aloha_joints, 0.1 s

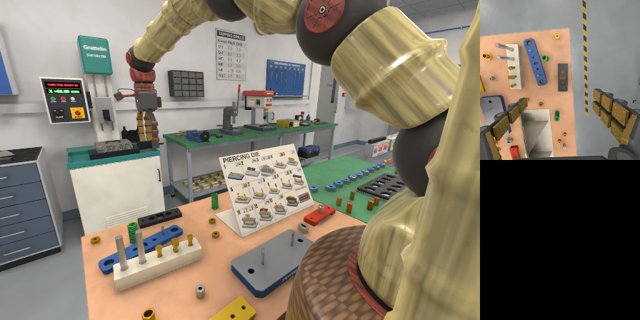R joints -18 44 10 53 0 72 103, 770 246 320, 0 0 -100, 99 10 0, 132. Torso joints 354. Base. Camera -44 337 496, 83 -47 -29, -49 -87 1
[-0.321, 0.773, 0.183, 0.925, -0.002, 1.251, 1.791, 1.00, 0.354, 0.000, 0.000, 0.000]

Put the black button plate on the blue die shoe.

[-0.321, 0.772, 0.182, 0.923, -0.002, 1.255, 1.791, 1.00, 0.328, 0.000, 0.000, 0.000]
